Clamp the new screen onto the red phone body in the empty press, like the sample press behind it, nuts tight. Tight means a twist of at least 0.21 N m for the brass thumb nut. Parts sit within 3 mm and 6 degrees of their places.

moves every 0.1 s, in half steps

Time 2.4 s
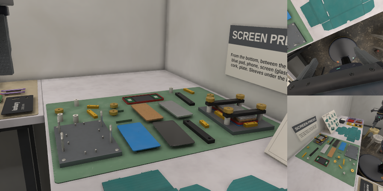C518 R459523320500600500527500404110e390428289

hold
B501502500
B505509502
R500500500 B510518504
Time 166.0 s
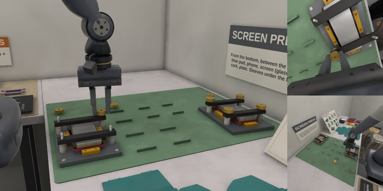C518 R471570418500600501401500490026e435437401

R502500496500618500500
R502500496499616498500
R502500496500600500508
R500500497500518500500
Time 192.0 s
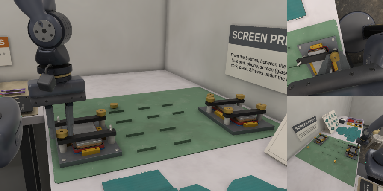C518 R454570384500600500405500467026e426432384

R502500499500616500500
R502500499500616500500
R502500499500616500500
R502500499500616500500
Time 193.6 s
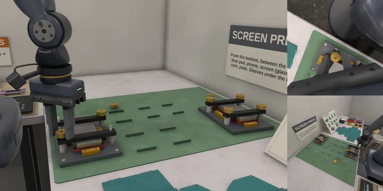C518 R454571384500600500404500526034e427432384

R500498500500384500500
R500500500500386500500
R500500500498384501500
R499500498498384501500
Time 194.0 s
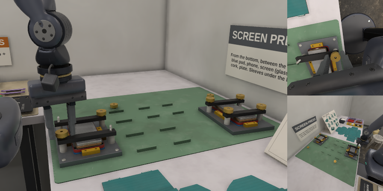C518 R454570384500600500419500442034e426432384

R499500498500384500500
R500500500500384500500
R500500500500382500500
R500500500500386500500
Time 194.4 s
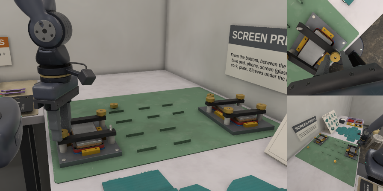C518 R454571384500600500482500402034e426432384

R499500498500384500500
R499500498500384500500
R500500500500382500500
R500498500500384500500
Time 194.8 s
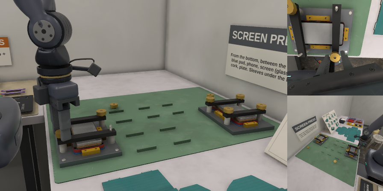C518 R454571384500600500573500432034e427432384

R500498500499384498500
R500500500499386498500
R500500500498384501500
R502500499498384501500
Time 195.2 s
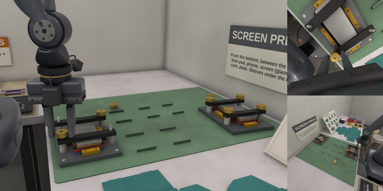C518 R454570384500600500599500513034e426432384

R499500498500384500500
R499500498500384500500
R500500500500386500500
R500500500500402500489
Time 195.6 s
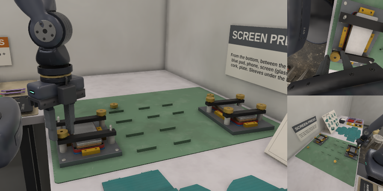C518 R454571384500600500553500585034e427432384

R500500500500480500500
R499498498500570500500
R500500500502610499500
R500500500502618499500
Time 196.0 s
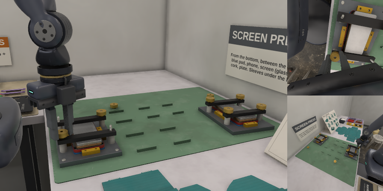C518 R454571384500600500574500567026e427432384

R500500500500618500500
R500500500500618500500
R500500500500616500500
R500500500500618500500
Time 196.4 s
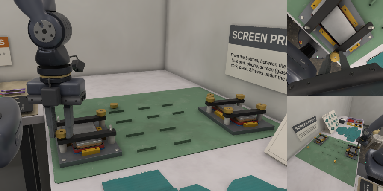C518 R454571384500600500599500485026e427432384

R500500500502616499500
R500500500502618499500
R500500500500618500500
R502500499500616500500
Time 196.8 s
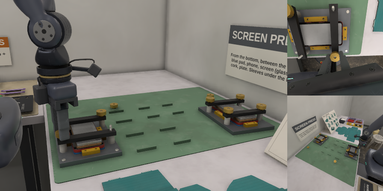C518 R454571384500600500551500414026e427432384

R502500499500618500500
R502500499502618499500
R502500499502618499500
R502500499500616500500
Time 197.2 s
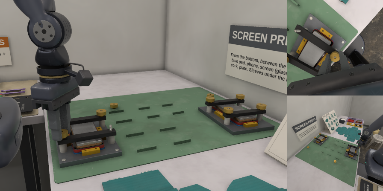C518 R454571384500600500465500406026e427432384

R502500499500616500500
R502500499502616499500
R502500499502618499500
R502500499500616500500
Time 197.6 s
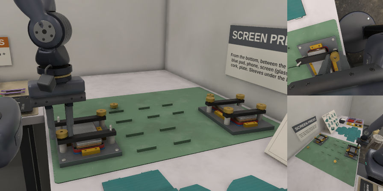C518 R454571384500600500405500468026e427432384

R502500499500614500500
R502500499500618500500
R502500499502618499500
R502500499502616499500
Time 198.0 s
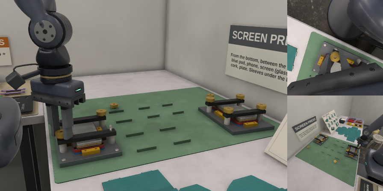C518 R454571384500600500415500553026e427432384

R500500497500616500500
R500500497500600500510
R499500498500518500508
R500500500500432500500
